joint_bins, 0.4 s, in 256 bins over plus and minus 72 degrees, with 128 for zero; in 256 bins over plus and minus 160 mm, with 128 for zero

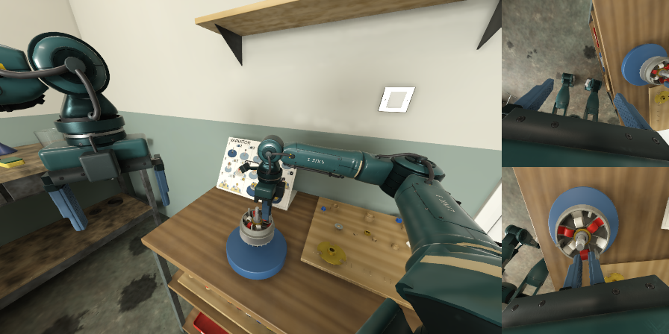R joints 94 62 -86 107 -85 96 7, 436 -291 171, 0 1 -100, 62 -79 -1, 13. L joints 122 17 -93 87 -60 98 -108, 416 24 332, 0 0 -100, 0 -100 0, 110. Torso joints 316. Base. Head -30 25. Camera 109 -46 517, 78 -45 -42, -50 -87 0

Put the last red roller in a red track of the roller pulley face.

127 128 128 128 128 127 129 19 128 128 128 128 128 128 128 255 128 128 128 128 128 128
